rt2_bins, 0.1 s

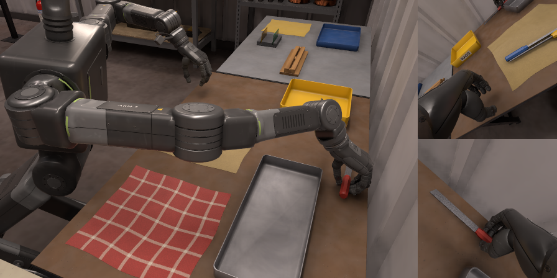R 749 -194 16, 0 0 -100, 96 -29 0, 16, tips 16 30 124, 21 62 125, 4 59 125, -13 57 121, -28 58 109. L 364 308 63, 0 0 -100, -91 41 0, 36, tips 15 -21 125, 21 -72 126, 4 -73 125, -12 -73 122, -28 -75 109. Base. Camera 373 -801 607, 3 81 -59, 100 -4 0

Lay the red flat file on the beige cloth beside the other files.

0 123 131 141 128 128 128 252 128 128 128 128 128 128 128 128 128 128 129 129 128 128 128 128 128 128 128 128 128 159 128 128 128 128 128 128 128 128 128 128 128 128 128 128 128 128 128 128
